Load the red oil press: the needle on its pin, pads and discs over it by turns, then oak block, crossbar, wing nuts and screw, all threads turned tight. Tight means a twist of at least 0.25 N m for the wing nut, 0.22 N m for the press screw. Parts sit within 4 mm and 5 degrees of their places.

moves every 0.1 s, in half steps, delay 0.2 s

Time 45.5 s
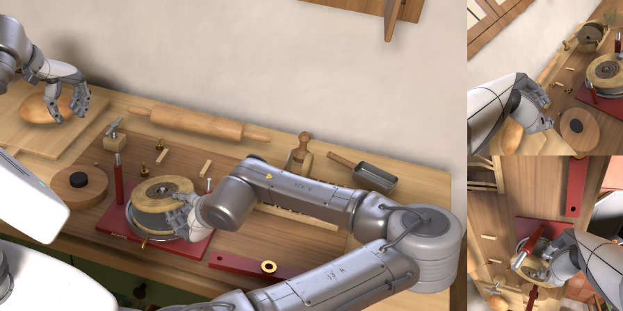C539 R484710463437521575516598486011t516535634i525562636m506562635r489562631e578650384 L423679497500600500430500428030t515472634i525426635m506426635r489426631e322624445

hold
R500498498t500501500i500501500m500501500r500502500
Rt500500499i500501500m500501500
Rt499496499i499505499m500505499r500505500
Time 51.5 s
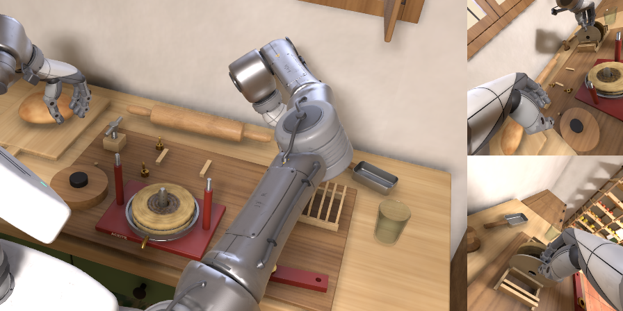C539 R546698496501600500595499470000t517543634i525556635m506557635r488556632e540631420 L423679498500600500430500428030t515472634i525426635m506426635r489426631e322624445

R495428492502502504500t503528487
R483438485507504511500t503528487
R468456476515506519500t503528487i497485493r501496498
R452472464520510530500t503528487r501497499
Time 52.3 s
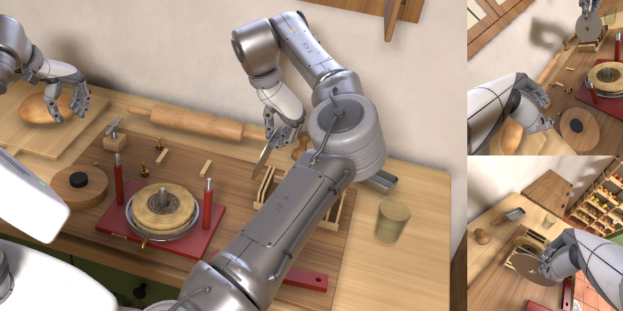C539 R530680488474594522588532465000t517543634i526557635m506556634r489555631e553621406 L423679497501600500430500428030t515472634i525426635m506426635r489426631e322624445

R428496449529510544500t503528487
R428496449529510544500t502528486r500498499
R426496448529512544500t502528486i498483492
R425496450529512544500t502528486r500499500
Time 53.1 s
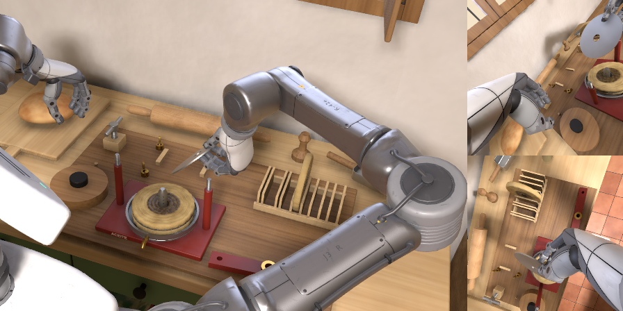C539 R496678469437545563544588481000t517542634i527556634m506556634r489555631e575629381 L423679497501600500430500428030t515472634i525426635m506426635r489426631e322624445

R448530466525510538500t502529486
R466554475522508534500t503530486r500497499
R481574485518504527500t503530486
R491578489514504523500t503530486
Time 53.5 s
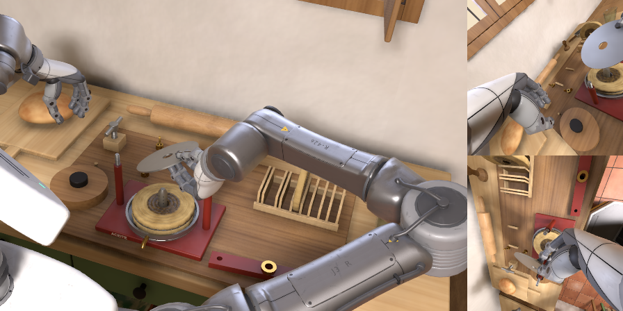C539 R485683463435514574517598497000t517542634i528556634m506556634r489555631e579636377 L423679497501600500430500428030t515472634i525426635m506426635r489426631e322624445

R497572492513504519500t503530486
R498552494509502513500t503530486
R498530496505502508500t503530486
R496514496t503530486r500496498
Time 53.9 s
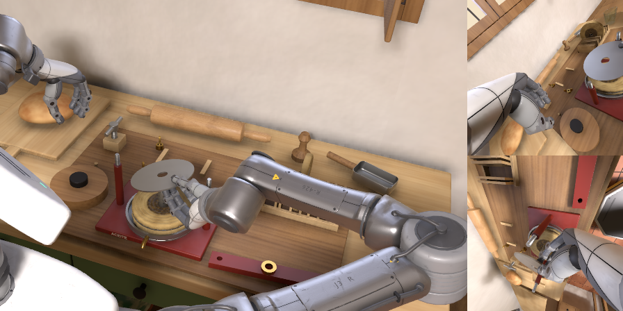C539 R484697462436498577504600506000t517542634i528556634m506556634r489555631e581650377 L423679497500600500430500428030t515472634i525426635m506426635r489426631e322624445

Rt503530486i494485493
Rt503530486
Rt503530486
Rt503530486
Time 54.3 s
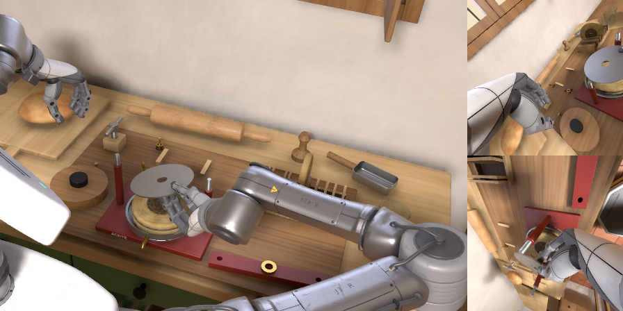C539 R484699462436497577502600506000t517542634i529555634m506556634r488555631e582653377 L423679497500600500430500428030t515472634i525426635m506426635r489426631e322624445

Rt503530486
Rt503530486
Rt503530486i493485493
Rt503530486
Rt504531485i492485492
Rt504531486i491485492
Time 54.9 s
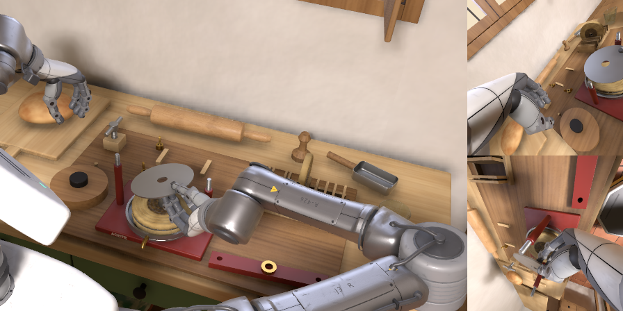C539 R484699462436497577503600506000t517541634i530554634m506556634r488556631e582653377 L423679497500600500430500428030t515472634i525426635m506426635r489426631e322624445

Rt504531486i491484492
R500498498502500502500t504531486i492484492
R500502498502500504500t504531485e498500502
R500510498498498506500t504531485r501497499e500498502
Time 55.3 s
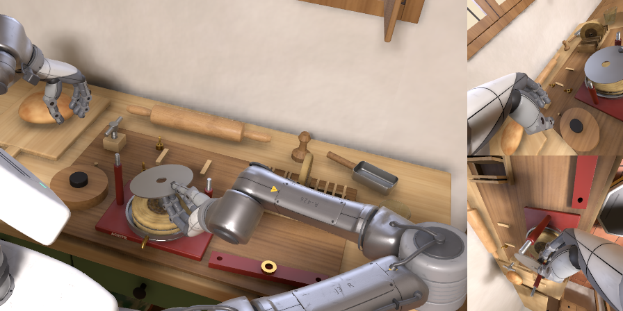C539 R484699462436497577502600506000t517542634i527556635m506556634r488554631e582653377 L423679497500600500430500428030t515472634i525426635m506426635r489426631e322624445

R500516498495498510500t504531485
R502518498493500510500t504531485
R502516498494500506500t504531485
R498508498492500499500t504531485
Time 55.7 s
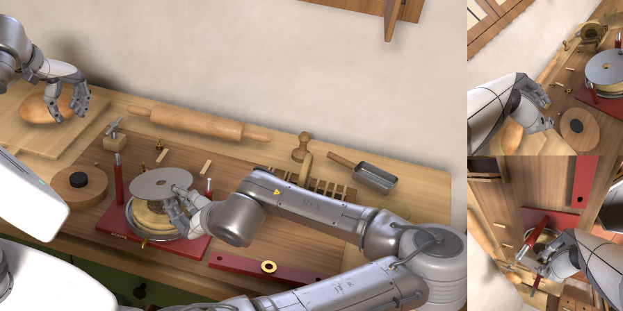C539 R484703462436496577497600502000t517542634i528556634m506556634r489555631e582654377 L423679497500600500430500428030t515472634i525426635m506426635r489426631e322624445

R498506498488500493500t504531485
R496504500489500491500t502516494i495491496m500496498r500498499
R496502500492500493500t500501500i500499500m500499500r500499500
R498498498496500496500t500499500i501500500m500501500r500501500
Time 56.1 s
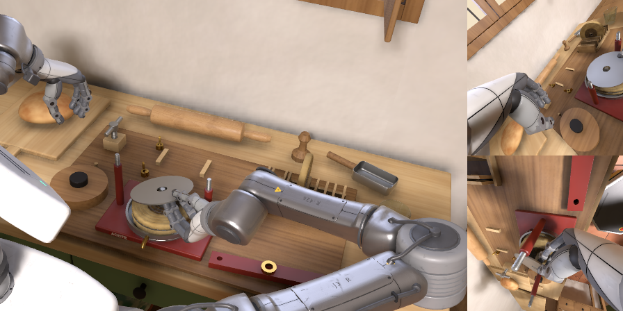C539 R484706463436505577500600494000t517541634i527556635m506556634r489555631e580651380 L423679497500600500430500428030t515472634i525426635m506426635r489426631e322624445

R500498496i501500500
Rt500500499i500501499m500501499r500502500
Rm500501499
Rt499496499i501505499m500505500r500505500
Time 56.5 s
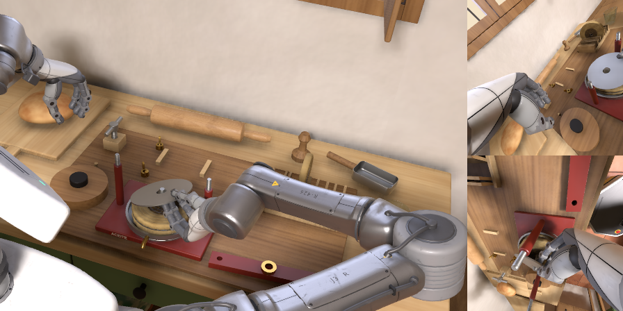C539 R484706463436507577502600492002t517539634i528558635m506558634r489557631e580650380 L423679497500600500430500428030t515472634i525426635m506426635r489426631e322624445

Rt499496500i499507500m500507501r500510500 L498500498500502500500t500502500i500498500m500498500r500498500
R502500494t500497500i498508500m500507501r500510500 L500508496500506500500t499506500i500495500m500495500r500494500
R507500490t500500501i496505501m501505501r499507499 L500520494500512500500t499509500i500492500m500492500r500491500
R511504483i496503501r499500500 L501544492500524502500t498509500i500491500m500491500r500491500
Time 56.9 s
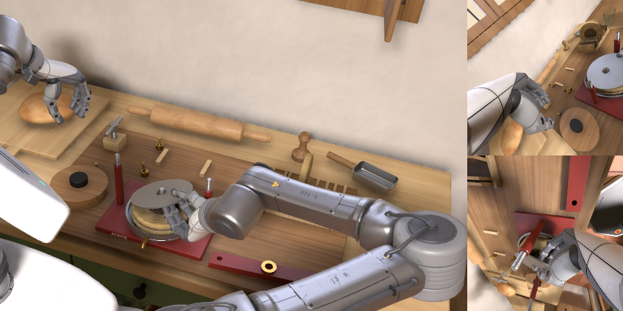C539 R484706462436507577502600493014t516536634i527566634m506566635r489567632e580650380 L423680497501600500429500430034t515474634i525424635m506424635r489423631e322624445

R518506475i497500501 L503564490500536500500
R520508471m500498500r500497500e510494471 L505580488500546500500
R520506473t500497500i499500500m500500499r501500500 L505588486500550500500
R513492481498498496500t499495500i500502500m500502499r500504500 L503584486500548500500
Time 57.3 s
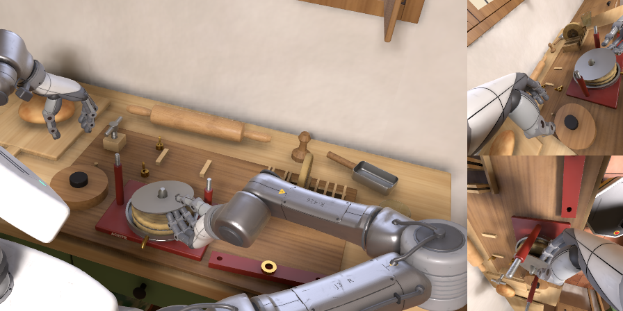C539 R488708458436507577502600493017t516536635i523569636m507569636r488567631e582649375 L423693496499600500413499450051t513483634i525415635m506415635r489414631e321629447

R509474487495498490500i501502500r500504500 L503572488500542500500
R503446492492496477500i502501500m500501500 L501552492500530500500
R500420500488496469500 L500530494500516498500
R504404504485494461500m500499500e470414522 L498512496500508498500
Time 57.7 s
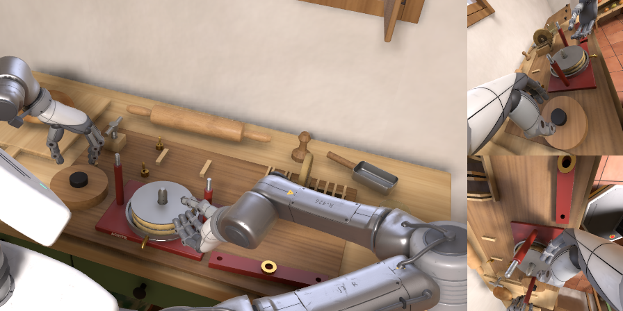C539 R490703455436515575511599489023t515531635i524571636m507571635r489571631e582643372 L424710494499600500402499479052t513483634i525415635m506415635r489414631e324636452

R511402509483494455500 L498502496500502500500
R531422520483494453500
R554452532483494453500
R577478544481494453500
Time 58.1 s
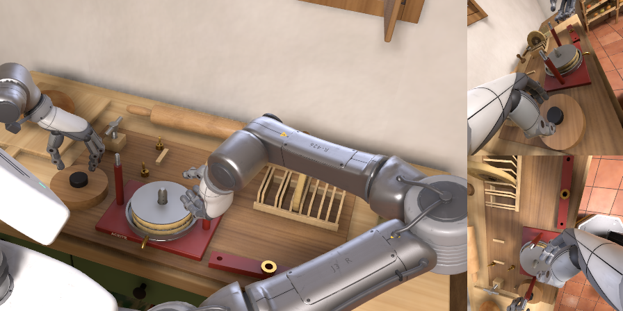C539 R494685457442544569542588479023t515531635i525570636m507570635r489571631e576626376 L424711493500600500402500482052t513483634i525415635m506415635r489414631e324637452

R591498551481494453500
R596508555483494453500
R596510553483496453500e469484544
R596510553484496451500e464484548
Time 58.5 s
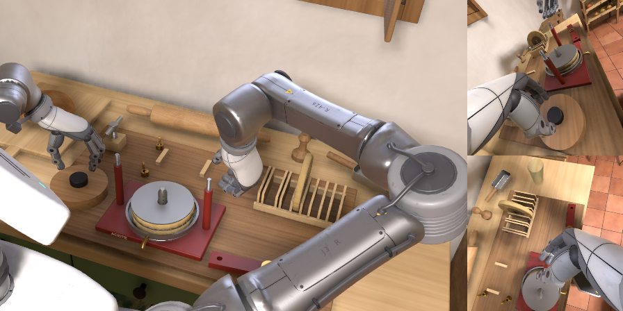C539 R513684467459570558570565471023t515531635i525570636m507570635r489571631e571621383 L424711493500600500402500482052t513483634i525415635m506415635r489414631e324637452

R596510553484494451500e462490551 L500498498
R596512555484494451500e460496555
R594512555484496451500
R587512548485496455500
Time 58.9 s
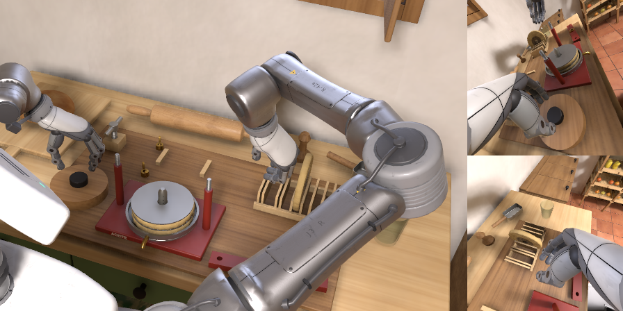C539 R535687479484588546589533469023t515531635i525570636m507570635r489571631e563618392 L424711493500600500402500482052t513483634i525415635m506415635r489414631e324637452

R573510539489496461500
R552506528492498471500
R533502516495500482500
R516500507499500490500
